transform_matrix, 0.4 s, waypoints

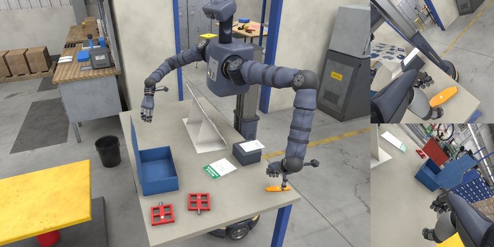R 492 -106 954, 18 5 -98, 21 97 9, 52, tips 15 13 124, 21 80 126, 4 80 125, -12 81 121, -28 83 109. L 10 556 876, 0 -1 -100, 23 97 -1, 64, tips 15 -7 125, 21 -86 126, 4 -86 125, -13 -87 121, -27 -89 109. Base. Camera 634 1272 1720, -22 -83 -51, -96 28 -5
right matrix: -0.959 0.215 0.184 0.492 0.227 0.973 0.050 -0.106 -0.169 0.090 -0.982 0.954; gripper: 0.052; thumb: 0.015 0.013 0.124; index: 0.021 0.080 0.126; middle: 0.004 0.080 0.125; ring: -0.012 0.081 0.121; little: -0.028 0.083 0.109
left matrix: -0.974 0.227 -0.004 0.010 0.227 0.974 -0.007 0.556 0.002 -0.008 -1.000 0.876; gripper: 0.064; thumb: 0.015 -0.007 0.125; index: 0.021 -0.086 0.126; middle: 0.004 -0.086 0.125; ring: -0.013 -0.087 0.121; little: -0.027 -0.089 0.109
base: 0.000 0.000 0.000

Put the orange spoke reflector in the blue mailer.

right matrix: -0.959 0.215 0.184 0.493 0.227 0.973 0.049 -0.105 -0.168 0.089 -0.982 0.954; index: 0.021 0.081 0.125; ring: -0.013 0.081 0.122
left matrix: -0.974 0.228 0.002 0.010 0.228 0.974 -0.014 0.556 -0.005 -0.014 -1.000 0.833; thumb: 0.016 -0.007 0.125; ring: -0.013 -0.086 0.122; little: -0.028 -0.088 0.109
